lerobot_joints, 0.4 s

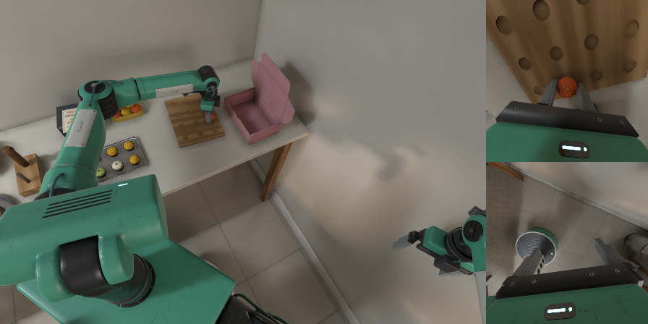R joints 1 109 10 106 111 -95 18, 448 -530 1122, 0 0 -100, 0 -100 0, 110. L joints 83 38 -89 74 -94 84 -30, 709 282 875, 1 0 -100, 91 42 1, 40. Torso joints 601. Base. Camera 79 -161 1785, 48 19 -86, 50 -86 9
{"right_j1.pos": 0.6, "right_j2.pos": 109.0, "right_j3.pos": 10.2, "right_j4.pos": 105.8, "right_j5.pos": 111.3, "right_j6.pos": -94.6, "right_j7.pos": 18.3, "right_grip.pos": 100, "left_j1.pos": 82.8, "left_j2.pos": 38.4, "left_j3.pos": -89.4, "left_j4.pos": 74.0, "left_j5.pos": -94.5, "left_j6.pos": 84.0, "left_j7.pos": -29.5, "left_grip.pos": 36, "t1.pos": 601.3, "forward.pos": 0.0, "left.pos": 0.0, "turn_left.pos": 0.0}

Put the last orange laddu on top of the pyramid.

{"right_j1.pos": 0.6, "right_j2.pos": 109.0, "right_j3.pos": 10.2, "right_j4.pos": 105.8, "right_j5.pos": 111.3, "right_j6.pos": -94.7, "right_j7.pos": 18.3, "right_grip.pos": 100, "left_j1.pos": 84.3, "left_j2.pos": 46.4, "left_j3.pos": -88.4, "left_j4.pos": 80.1, "left_j5.pos": -93.5, "left_j6.pos": 86.1, "left_j7.pos": -31.5, "left_grip.pos": 35, "t1.pos": 601.3, "forward.pos": -0.1, "left.pos": 0.2, "turn_left.pos": 0.0}
